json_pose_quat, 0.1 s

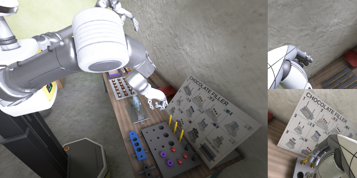R 640 -240 174, 1 0 -100, 96 -28 1, 24, tips 16 32 134, 26 72 135, 7 73 135, -11 44 71. L 656 251 472, 0 0 -100, -100 0 0, 104, tips 9 10 133, 25 -112 135, 6 -113 135, -11 -113 131. Base. Camera 371 -698 697, 24 76 -60, 94 -33 -4
{"right": {"position": [0.640, -0.240, 0.174], "rotation": [0.005, 0.801, 0.598, 0.003], "gripper": 0.024, "thumb": [0.016, 0.032, 0.134], "index": [0.026, 0.072, 0.135], "middle": [0.007, 0.073, 0.135], "ring": [-0.011, 0.044, 0.071]}, "left": {"position": [0.656, 0.251, 0.472], "rotation": [0.001, 0.707, -0.707, -0.001], "gripper": 0.104, "thumb": [0.009, 0.010, 0.133], "index": [0.025, -0.112, 0.135], "middle": [0.006, -0.113, 0.135], "ring": [-0.011, -0.113, 0.131]}, "base": [0.000, 0.000, 0.000]}

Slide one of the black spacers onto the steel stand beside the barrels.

{"right": {"position": [0.658, -0.295, 0.165], "rotation": [0.005, 0.801, 0.599, 0.003], "gripper": 0.028, "thumb": [0.015, 0.029, 0.134], "index": [0.025, 0.073, 0.135], "middle": [0.006, 0.072, 0.135], "ring": [-0.011, 0.044, 0.072]}, "left": {"position": [0.656, 0.250, 0.472]}}
